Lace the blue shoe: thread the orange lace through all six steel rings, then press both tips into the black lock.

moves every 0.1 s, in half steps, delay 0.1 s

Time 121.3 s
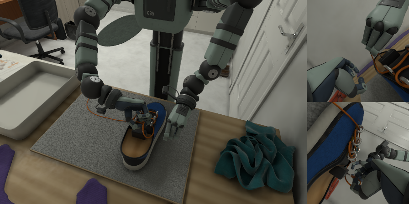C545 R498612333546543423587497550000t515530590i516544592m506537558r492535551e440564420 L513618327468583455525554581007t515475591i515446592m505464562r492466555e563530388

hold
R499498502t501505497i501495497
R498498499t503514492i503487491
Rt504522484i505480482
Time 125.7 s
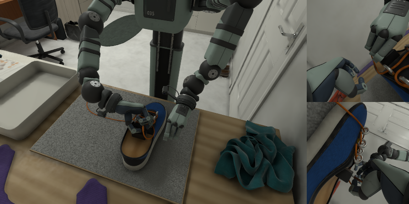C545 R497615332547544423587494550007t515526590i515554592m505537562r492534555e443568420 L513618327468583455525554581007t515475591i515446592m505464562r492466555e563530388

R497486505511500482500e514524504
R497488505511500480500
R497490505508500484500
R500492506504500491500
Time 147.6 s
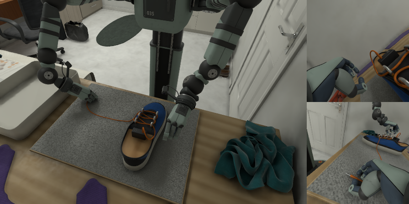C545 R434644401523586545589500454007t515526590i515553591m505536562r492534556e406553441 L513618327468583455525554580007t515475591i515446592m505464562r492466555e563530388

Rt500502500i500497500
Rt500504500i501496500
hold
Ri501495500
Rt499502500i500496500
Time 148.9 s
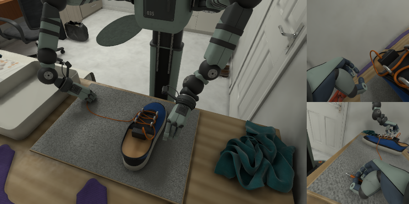C545 R434644401523586545589500454000t515530590i516544591m505536562r492534555e406553441 L513618327468583455525554581007t515475591i515446592m505464562r492466555e563530388

Ri500498500m500500497
Rm500500498r500500498
Rm500500498r500500498
Ri500498499r500501498
hold
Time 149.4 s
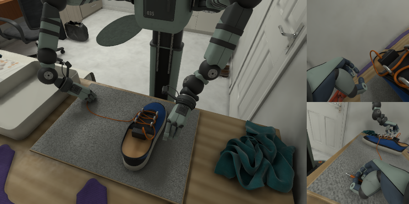C545 R434644401523586545589500454000t515530590i516544592m506537558r492534551e406553441 L513618327468583455525554580007t515475591i515446592m505464562r492466555e563530388

hold
Ri501497498m500500499
Rr500500499
hold
Rt500502499i500498499
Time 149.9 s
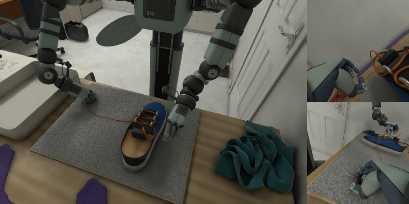C545 R434644401523586545589500454000t515530590i516544592m506537557r492535550e406553441 L513618327468583455525554580007t515475591i515446592m505464562r492466555e563530388

hold
R501484502t500503499i500497499
R501458502
R507430498496500501500i500498498e490456516
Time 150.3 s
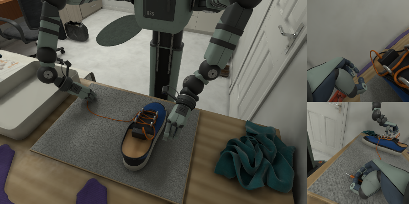C545 R434642401523586546589500454000t515530590i516544592m506537556r492535550e405552441 L513618327468583455525554581007t515475591i515446592m505464562r492466555e563530388

R515410489487496501500r500500501
R527412476477492500500
R539434461465486501500t500502499m500500501
R546452450454484502500
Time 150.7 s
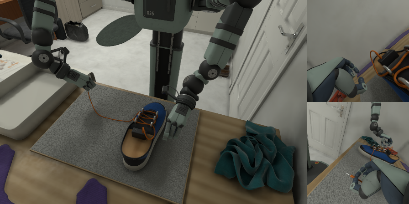C545 R438625397521591535591495458000t515531590i516545591m506537556r492535550e403540446 L513617327468583455525554580007t515475591i515446592m505464562r492466555e563530388

R549462447451482504500
R549464447451482504500
R549466449452482502500
R549466449450484501500
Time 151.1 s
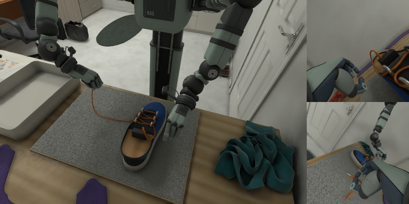C545 R448617384517599503595485474000t515530590i516545591m506537557r492535551e405534445 L513618327468583455525554581007t515475591i515446592m505464562r492466555e563530388

R549468449450484501500
R546468450451482504500e509502488
R549468449451482504500
R547470448452484502500
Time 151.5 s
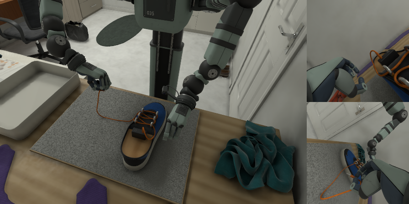C545 R458610371517594470598480494000t515530590i516545591m506537557r492535551e407532444 L513618327468583455525554581007t515475591i515446592m505464562r492466555e563530388

R547470448450484501500
R547468448450482503500
R545470448451482504500
R547472446451482504500
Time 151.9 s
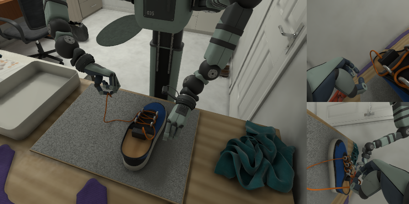C545 R469603358522577440598483513000t515530590i516545591m506537557r492535551e411533439 L513618327468583455525554581007t515475591i515446592m505464562r492466555e563530388

R550474443452484502500
R557486438458486502500
R565504434470490503500
R566522437483494502500
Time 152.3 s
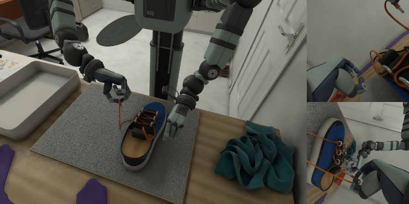C545 R480599344529555422595491529000t515530590i516545591m506537557r492535551e418538432 L513618327468583455525554581007t515475591i515446592m505464562r492466555e563530388

R557532447
R538536466
R516532488
R502524501
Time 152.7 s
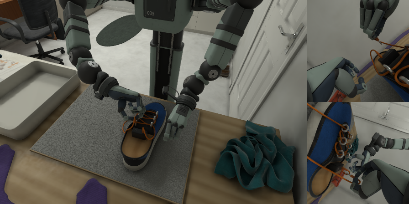C545 R491606334530551420595492531000t515530590i516545591m506537557r492535551e431549423 L513618327468583455525554581007t515475591i515446592m505464562r492466555e563530388

R497514503
R499506504
hold
hold
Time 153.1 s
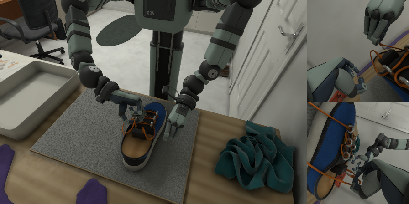C545 R491609334530551419595493531000t515530590i516545591m506537557r492535551e432552422 L513618327468583455525554580007t515475591i515446592m505464562r492466555e563530388

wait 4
R497498503
hold
hold
hold
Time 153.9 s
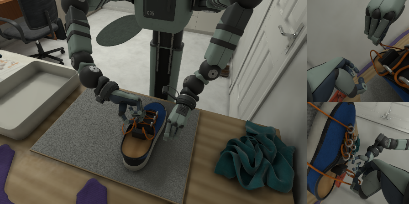C545 R491609334530551420595493531000t515530590i516545591m506537557r492535551e432552422 L513618327468583455525554581007t515475591i515446592m505464562r492466555e563530388

R500500506496500509500
R497504510491500518500
R498504508
R501504504498500506500
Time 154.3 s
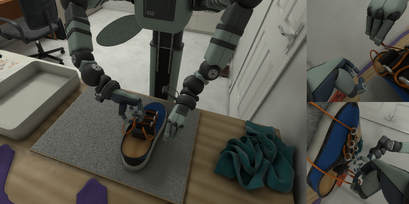C545 R490610335526550418595501531000t515530590i516545591m506537557r492535551e432549422 L513618327468583455525554581007t515475591i515446592m505464562r492466555e563530388

R501504502
R499504502
R499506504
R499506504
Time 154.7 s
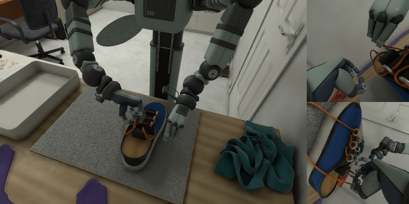C545 R491611335525551418595502531000t515530590i516545591m506537557r492535551e433549422 L513618327468583455525554581007t515475591i515446592m505464562r492466555e563530388

hold
hold
hold
hold
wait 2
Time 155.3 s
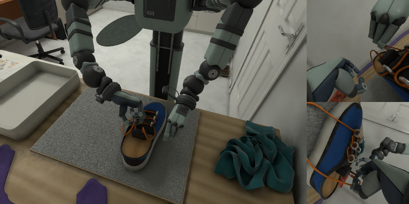C545 R491612335526551418595502531000t515530590i516545591m506537557r492535551e433550422 L513618327468583455525554581007t515475591i515446592m505464562r492466555e563530388

hold
R499502502
R499504502
R501506502
R499506504
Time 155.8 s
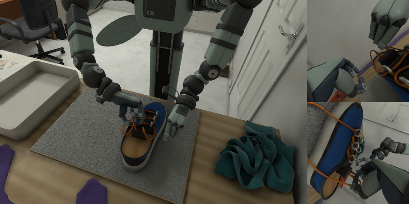C545 R491613335526550418595502531000t514530590i516545591m506537557r492535551e433550422 L513618327468583455525554581007t515475591i515446592m505464562r492466555e563530388

R499504504
hold
hold
hold
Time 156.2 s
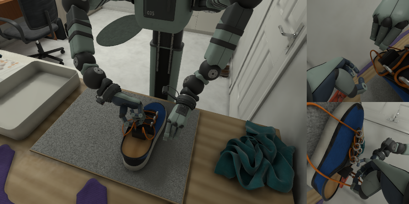C545 R491614335526551418595502531000t514530590i516545591m506537557r492535551e433551422 L513618327468583455525554581007t515475591i515446592m505464562r492466555e563530388

hold
Ri500499500
Rt500501500
Rt500499500i500501500
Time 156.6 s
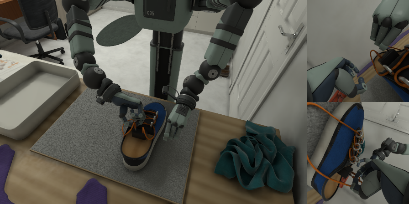C545 R491614335526551418595502531000t514530590i516545592m506537557r492535551e433551422 L513618327468583455525554581007t515475591i515446592m505464562r492466555e563530388

hold
Rt500498500i500502500
Rt500497500i499505500m500500501r500500501
Rt500495500i499507500m500500502r500499503
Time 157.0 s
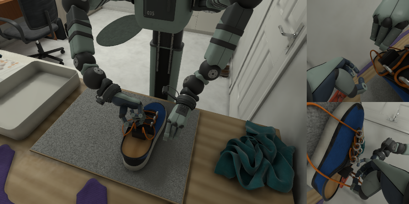C545 R491614335526551418595502531000t514529590i516546591m506537557r492535551e433551422 L513618327468583455525554581007t515475591i515446592m505464562r492466555e563530388

Rt500496500i499506500m500499503r500499504
Rt500498500
Ri500502500m500500503
Rr500500501
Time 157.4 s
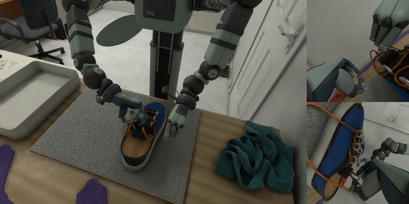C545 R491614335526551418595502531007t514525590i515553592m506536560r492534554e433551422 L513618327468583455525554581007t515475591i515446592m505464562r492466555e563530388

hold
hold
hold
R499498502499500498500
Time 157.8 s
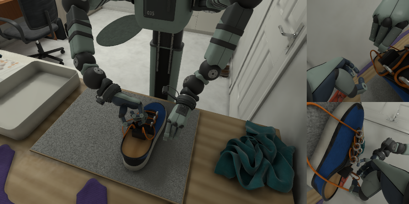C545 R491614335526551418595502531007t514525590i515553591m506536562r492534555e433551422 L513618327468583455525554581007t515475591i515446592m505464562r492466555e563530388

R501496502500500492500e491524502
R501492502500500485500e490532506
R499490502501502480500
R500488500500502475500
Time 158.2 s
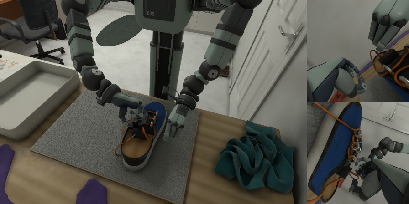C545 R491613335529548418595495531007t514525590i515553591m506536562r492534555e431554422 L513618327468583455525554581007t515475591i515446592m505464562r492466555e563530388

R502490501501502473500
R502490501500502475500
R499492502500502485500
R499496502500502494500
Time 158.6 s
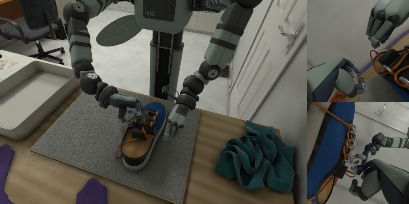C545 R491611334535544418593479529007t514525590i515553591m506536562r492534555e430561424 L513618327468583455525554581007t515475591i515446592m505464562r492466555e563530388

hold
hold
hold
hold
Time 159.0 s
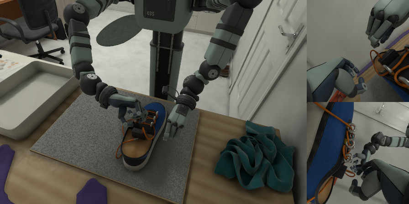C545 R491610334536543417593476528007t514525590i515553591m506536562r492534555e430563424 L513618327468583455525554581007t515475591i515446592m505464562r492466555e563530388

R499496502510506494500
R498494501521512489500
R496492501531518483500
R494490498538522481500
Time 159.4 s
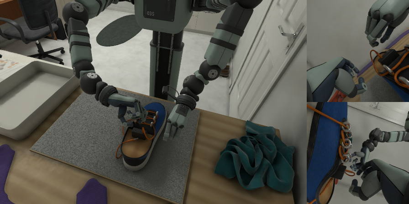C545 R491610333534550420593469519007t514525590i515553591m506536562r492534555e429562424 L513618327468583455525554581007t515475591i515446592m505464562r492466555e563530388

R495490497540524480500
R493492496540524480500
R495492497540524480500
R495492497540524481500
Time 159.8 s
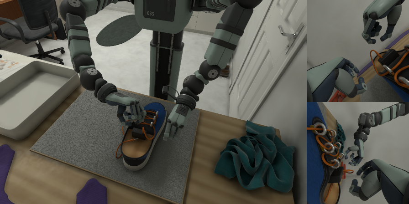C545 R489609333529568433588453491007t514525590i515553591m506536562r492534555e427559425 L513618327468583455525554581007t515475591i515446592m505464562r492466555e563530388

R493494496540524481500
R493496494540524480500
R493500494540524480500
R493502496540524480500
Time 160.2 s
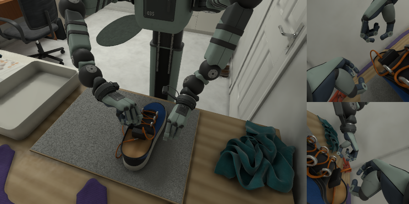C545 R488609331530582451577449461007t514525590i515553591m506536562r492534555e427557424 L513618327468583455525554581007t515475591i515446592m505464562r492466555e563530388

R493508496539524479500e514512493
R493514496538524481500e519516490
R491518496540524481500e523518490
R491518496540524480500e528518487
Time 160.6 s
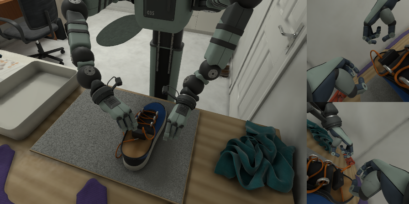C545 R487612330535589471560455434007t514525590i515553591m506536562r492534555e430558423 L513618327468583455525554580007t515475591i515446592m505464562r492466555e563530388

R491518496540524480500
R493516496540524480500
R493520496540524480500
R493524496538522483500
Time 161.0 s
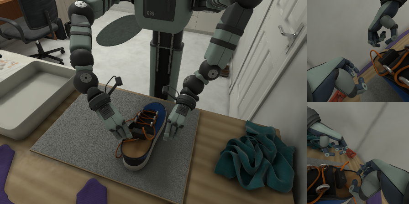C545 R485616329546589492540472413007t514525590i515553591m506536562r492534555e436560421 L513618327468583455525554581007t515475591i515446592m505464562r492466555e563530388

R494528498526516488500
R496530501514508493500
R497522505
R500510506
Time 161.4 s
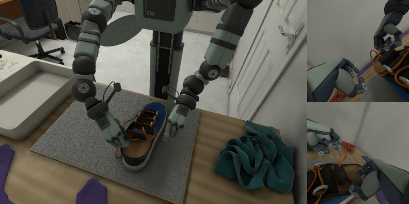C545 R484623328552585503530486406007t514525590i515553591m506536562r492534555e447565419 L513618327468583455525554581007t515475591i515446592m505464562r492466555e563530388

hold
hold
hold
hold
R499502510503514497500
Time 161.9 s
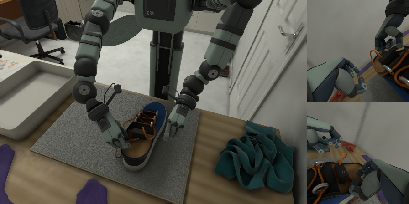C545 R484624328552585503530485406007t514525590i515553591m506536562r492534555e449566419 L513618327468583455525554581007t515475591i515446592m505464562r492466555e563530388

R501504513506524493500
R499502512506526491500
R501504511506524493500
R504508509503514497500
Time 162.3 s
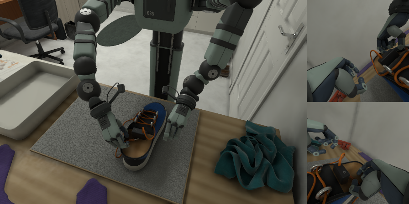C545 R484625329556583498514488402007t514526590i515553591m506536562r492534555e440566421 L513618327468583455525554580007t515475591i515446592m505464562r492466555e563530388

R505510505
R505512505
R505512505t500499501
Rt499498502
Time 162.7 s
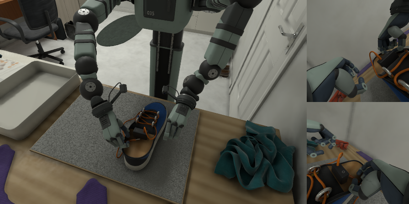C545 R485625329557582496510489401006t516527589i515553591m506536562r492534555e438567421 L513618327468583455525554580007t515475591i515446592m505464562r492466555e563530388

R501510504
hold
Rt497497502
hold
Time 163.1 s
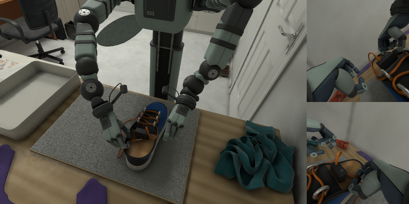C545 R485626329557582496510489401006t517527590i515553591m506536562r492534555e438567421 L513618327468583455525554581007t515475591i515446592m505464562r492466555e563530388

Rt497499501i500499500
Rt498503500i500495500
Rt498504500
Rt499503500i501495500
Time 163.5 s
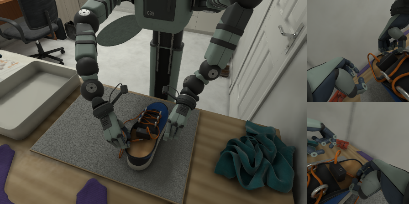C545 R485626329557582496510489401003t515528590i515551591m506536562r492534555e438567421 L513618327468583455525554581007t515475591i515446592m505464562r492466555e563530388

Rt500502500i501495500
Rt500502500
Ri500496500
Rt500503500i500496500
